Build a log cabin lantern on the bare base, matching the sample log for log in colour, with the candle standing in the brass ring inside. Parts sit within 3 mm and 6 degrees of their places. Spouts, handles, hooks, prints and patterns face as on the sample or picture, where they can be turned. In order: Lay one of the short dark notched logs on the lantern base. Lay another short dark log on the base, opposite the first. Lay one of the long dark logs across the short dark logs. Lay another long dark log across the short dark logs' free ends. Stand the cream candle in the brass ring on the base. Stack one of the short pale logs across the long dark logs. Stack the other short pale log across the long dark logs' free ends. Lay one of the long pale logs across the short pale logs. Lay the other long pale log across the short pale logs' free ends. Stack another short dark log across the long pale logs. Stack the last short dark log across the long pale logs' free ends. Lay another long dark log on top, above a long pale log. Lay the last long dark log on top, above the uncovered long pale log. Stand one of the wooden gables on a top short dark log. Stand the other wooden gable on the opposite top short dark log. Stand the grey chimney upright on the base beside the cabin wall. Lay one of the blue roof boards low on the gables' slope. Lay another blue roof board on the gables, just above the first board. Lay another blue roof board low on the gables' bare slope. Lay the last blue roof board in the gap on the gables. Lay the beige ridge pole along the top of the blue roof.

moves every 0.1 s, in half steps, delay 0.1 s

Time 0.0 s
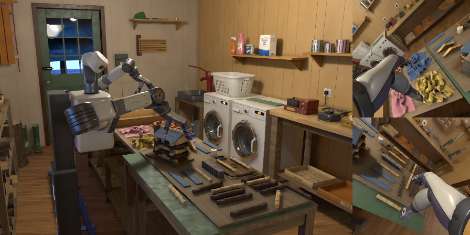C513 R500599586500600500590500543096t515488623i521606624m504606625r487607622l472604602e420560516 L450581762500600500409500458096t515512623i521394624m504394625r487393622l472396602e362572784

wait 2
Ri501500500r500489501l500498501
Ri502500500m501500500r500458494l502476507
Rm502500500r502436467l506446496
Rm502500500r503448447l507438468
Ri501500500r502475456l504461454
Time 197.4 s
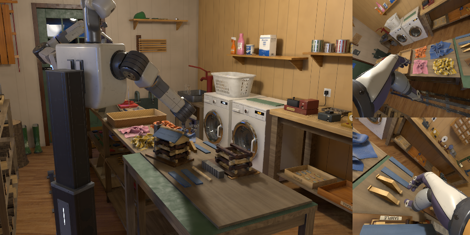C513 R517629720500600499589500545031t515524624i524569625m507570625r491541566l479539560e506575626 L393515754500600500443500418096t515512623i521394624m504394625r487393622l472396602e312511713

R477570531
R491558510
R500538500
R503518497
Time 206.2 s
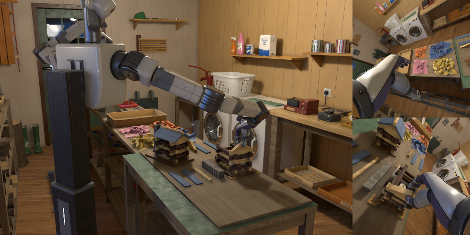C513 R584624642501600503456497590013t515533624i523561625m506561626r490543556l478542551e536554574 L393515754500600500443500418096t515512623i521394624m504394625r487393622l472396602e312511713

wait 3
Rt501506498i500497499m500497499
Rt500501500i500499500m500499500
Rt500498500i500502500m500502500
Rt500496500i500505500m500505500
Rt500492500i500509500m500510500r500499502l500499501
Ri500507500m500508500r501497503l501498505
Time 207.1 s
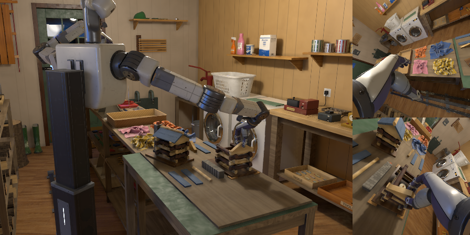C513 R584624642501600503456497590018t515530625i523563625m506563626r490543556l478542551e536554574 L393515754500600500443500418096t515512623i521394624m504394625r487393622l472396602e312511713

Rm500504500r500498506l500499503
Rt500499500r500499504l501498504
Rl501498503
Rr500500502
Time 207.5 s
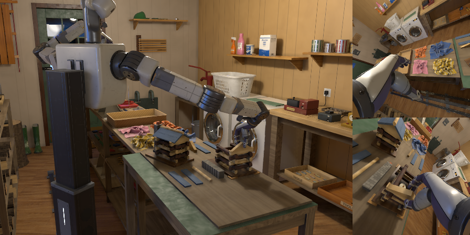C513 R584624642501600503456498590032t515523625i523570625m506570626r490540561l478540555e536554574 L393515754500600500443500418096t515512623i521394624m504394625r487393622l472396602e312511713

Rr500500502l500500502
Rr500500502l500500502
R500492500r500500502
R500474500r500500502l501500501
R501452498r500500502
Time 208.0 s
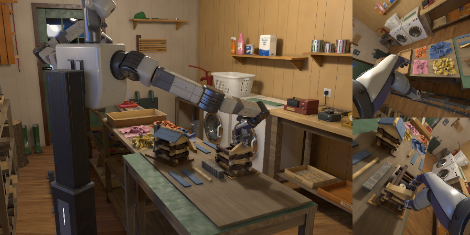C513 R584623642501600503456498590031t515524625i523570625m506570626r490540564l478538559e536553573 L393515754500600500443500418096t515512623i521394624m504394625r487393622l472396602e312511713

R500436500
R500442500
R500470500
hold
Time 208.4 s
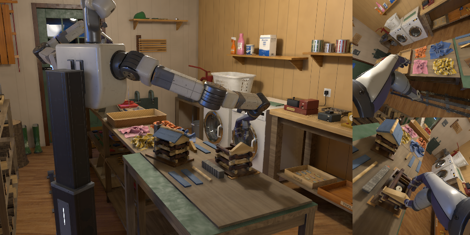C513 R584612642501600503456498590031t515524625i523570625m506570626r490540566l479539559e537549569 L393515754500600500443500418096t515512623i521394624m504394625r487393622l472396602e312511713

hold
hold
hold
B502504500
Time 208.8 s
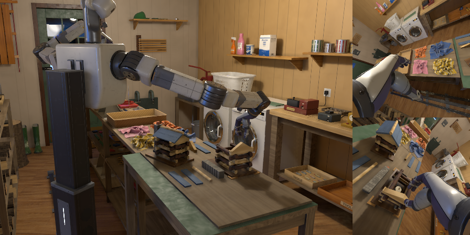C513 R584612642501600503456498590031t515524625i523570625m506570626r490540566l479539559e537549569 L393515754500600500443500418096t515512623i521394624m504394625r487393622l472396602e312511713

B508514500
B515526500
B518531500
B516527500
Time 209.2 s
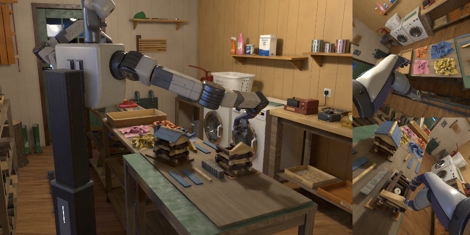C513 R582612646500600504456497590031t515524625i523570625m506570626r490540566l479539559e534549575 L391513757500600501443501418096t515512623i521394624m504394625r487393622l472396602e309511719

B509515500
hold
hold
hold
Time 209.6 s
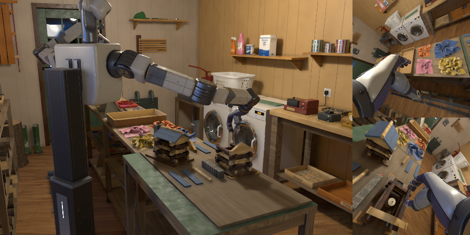C513 R576611658501600502456499590031t515524625i523570625m506570626r490540566l479539559e530549583 L385516771501600499443499418096t515512623i521394624m504394625r487393622l472396602e306511727

hold
hold
hold
hold
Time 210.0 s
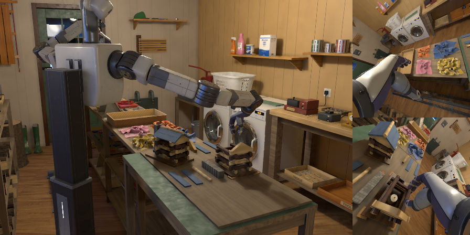C513 R578612654501600503456497590031t515524625i523570625m506570626r490540566l479539559e531549582 L387514766500600500443500418096t515512623i521394624m504394625r487393622l472396602e306511726

hold
hold
hold
R492504514500506500500
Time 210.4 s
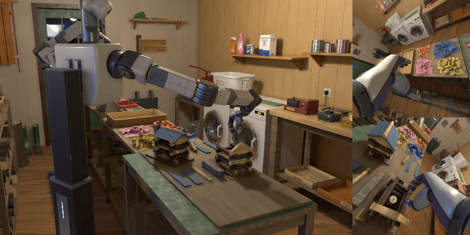C513 R578612655501600503456497590031t515524625i523570625m506570626r490540566l479539559e531549582 L386514767500600500443500418096t515512623i521394624m504394625r487393622l472396602e306511727

R481508530500514500500
R469512543500524500500
R465516551500530500500
R459522557499536502500
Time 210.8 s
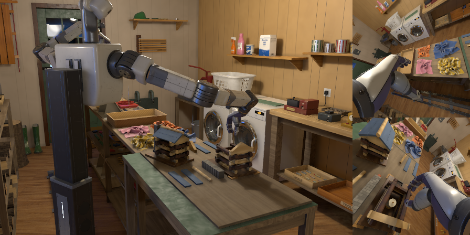C513 R574613660501600503465498594031t515524625i523570625m506570626r490540566l479539559e530549581 L386515768500600500443500418096t515512623i521394624m504394625r487393622l472396602e306511727

R457522565500538500500
R454522568500540500500
R453522572500540500500
R451522572499540502500
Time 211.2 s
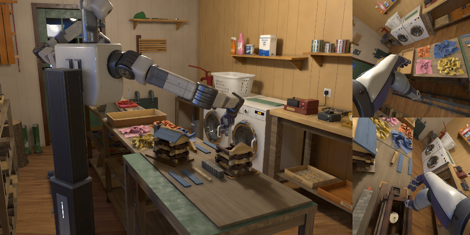C513 R566618672501600502490498600031t515524625i523570625m506570626r490540566l479539559e529551580 L387514767500600500443500418096t515512623i521394624m504394625r487393622l472396602e306511727

R452522570499540502500
R454524568500540500500e498516537
R454522568502540501500
R454522568502540501500
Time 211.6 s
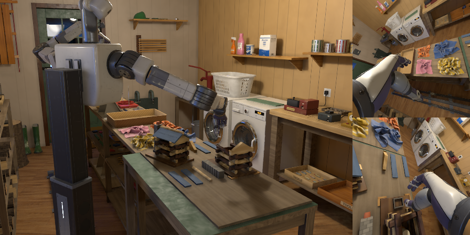C513 R556622687501600501518499598031t515524625i523570625m506570626r490540566l479539559e529555587 L386515767500600500443500418096t515512623i521394624m504394625r487393622l472396602e306511727

R454524570500540500500
R456522569500540500500
R454522570500542500500
R456522569500542500500
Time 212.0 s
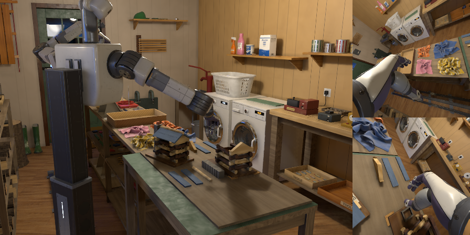C513 R546627701501600501545499589031t515524625i523570625m506570626r490540566l479539559e525563598 L386515767500600500443500418096t515512623i521394624m504394625r487393622l472396602e306511727

R454522568500540500500
R454522568500540500500e458534586
R454524568500540500500
R456524569498540499500
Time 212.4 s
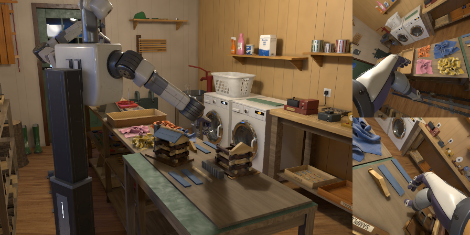C513 R537632715500600501569499573031t515524625i523570625m506570626r490540566l479539559e517572614 L386515767500600500443500418096t515512623i521394624m504394625r487393622l472396602e306511727

R454526568498540501500
R457526567500538500500
R459530557500534500500
R470532540500524500500
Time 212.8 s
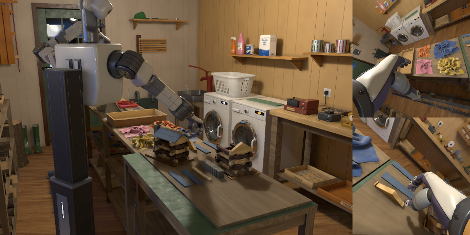C513 R527637730500600500586500550031t515524625i523570625m506570626r490540566l479539559e504576634 L386515767500600500443500418096t515512623i521394624m504394625r487393622l472396602e306511727

R483528522500514500500
R493520509
R499510504
hold
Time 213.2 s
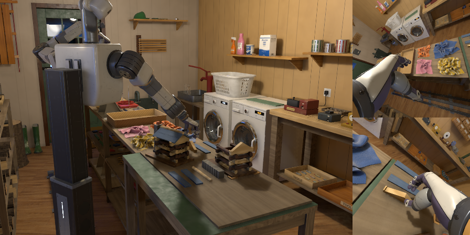C513 R523643736499600500592500539031t515524625i523570625m506570626r490540566l479539559e496576644 L386515767500600500443500418096t515512623i521394624m504394625r487393622l472396602e306511727

hold
hold
hold
hold
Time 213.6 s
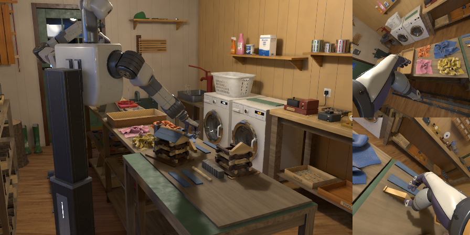C513 R523643736500600500592500540031t515524625i523570625m506570626r490540566l479539559e496576644 L386515767500600500443500418096t515512623i521394624m504394625r487393622l472396602e306511727

hold
R498514499
R498528499
R498540499
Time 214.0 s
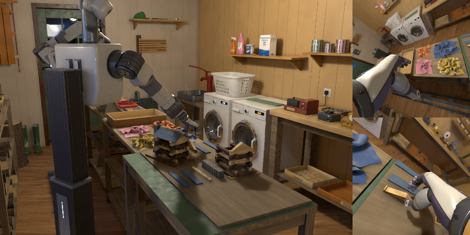C513 R523645736499600500592500540031t515524625i523570625m506570626r490540566l479539559e495576644 L386515767500600500443500418096t515512623i521394624m504394625r487393622l472396602e306511727

R500542500
R498538499
R500526500
R500512500
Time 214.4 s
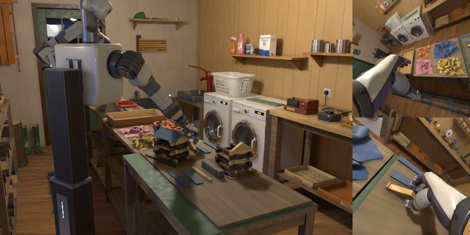C513 R523653736499600500592500540031t515524625i523570625m506570626r490540566l479539559e491577647 L386515767500600500443500418096t515512623i521394624m504394625r487393622l472396602e306511727

R500504500
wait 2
Rt500506500i500495500m500494500
hold
Rt500506500i500495500m500494500
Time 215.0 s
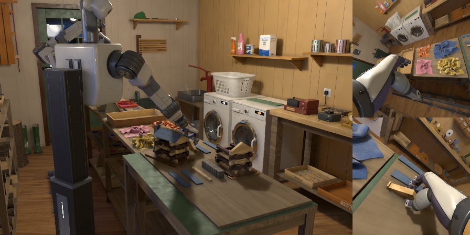C513 R523654736500600500592500540029t515525625i523569625m506569626r490540566l479539559e490577647 L386515767500600500443500418096t515512623i521394624m504394625r487393622l472396602e306511727

Rt500505500i500495500m500494500
Rt500505500i500495500m500494500
Rt500505500i500495500m500494500
Rt500500499i500495500m500499499
